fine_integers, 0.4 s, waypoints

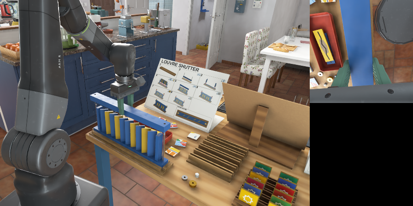R 444 -28 992, 0 0 -100, -97 24 0, 40. Base. Camera -245 -451 1429, 82 35 -45, 41 -91 3
44422,-2815,99158,19394,-24665,45,3964,0,0,0

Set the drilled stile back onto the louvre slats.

44343,-2830,97995,19379,-24683,40,2959,-4,-2,-3
